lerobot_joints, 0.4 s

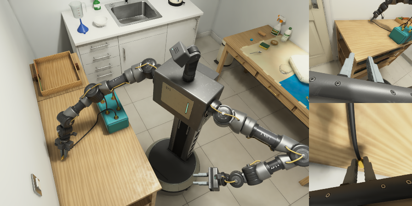R joints 68 34 -85 36 -45 6 68, 717 -433 37, 43 17 -89, -37 93 0, 15. L joints 61 102 -101 136 -2 14 -124, 343 328 256, 51 -75 -42, -83 -56 0, 30. Torso joints 831. Base. Camera 829 401 1428, -48 -39 -78, -66 75 4
{"right_j1.pos": 67.5, "right_j2.pos": 34.2, "right_j3.pos": -84.9, "right_j4.pos": 35.7, "right_j5.pos": -45.1, "right_j6.pos": 5.6, "right_j7.pos": 68.5, "right_grip.pos": 14, "left_j1.pos": 61.0, "left_j2.pos": 101.8, "left_j3.pos": -100.7, "left_j4.pos": 136.5, "left_j5.pos": -1.9, "left_j6.pos": 14.0, "left_j7.pos": -123.8, "left_grip.pos": 28, "t1.pos": 830.7, "forward.pos": 0.0, "left.pos": 0.0, "turn_left.pos": 0.0}

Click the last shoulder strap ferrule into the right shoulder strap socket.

{"right_j1.pos": 76.4, "right_j2.pos": 46.2, "right_j3.pos": -86.2, "right_j4.pos": 60.5, "right_j5.pos": -51.4, "right_j6.pos": -0.3, "right_j7.pos": 70.8, "right_grip.pos": 0, "left_j1.pos": 61.0, "left_j2.pos": 101.8, "left_j3.pos": -100.8, "left_j4.pos": 136.5, "left_j5.pos": -1.8, "left_j6.pos": 14.0, "left_j7.pos": -123.9, "left_grip.pos": 28, "t1.pos": 831.1, "forward.pos": 0.0, "left.pos": 0.0, "turn_left.pos": 0.0}
